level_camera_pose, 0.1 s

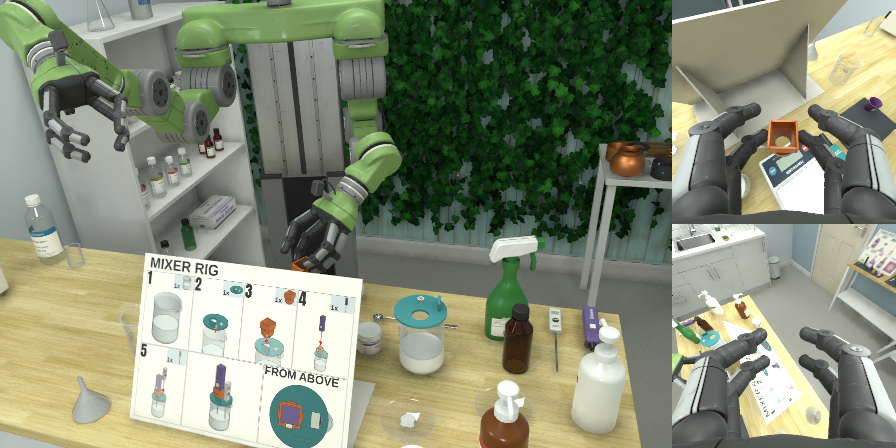R -357 251 772, 54 57 -62, -76 0 -66, 35, tips 18 -26 147, 18 25 147, -18 26 147, -18 -26 147. L -107 566 928, -64 61 -47, -61 -2 80, 52, tips 18 34 147, 18 -34 147, -18 -25 149, -18 24 150. Base. Camera 769, -3 47 88, 100 7 0
R411563443554557438424500434035t500500500i500500500m500500500r500500500 L473641482436561453439498580052t500500500i500500500m500500500r500500500 B500500500

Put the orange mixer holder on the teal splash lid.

L487639474446560441425499567052i500500501m500506499r500493499
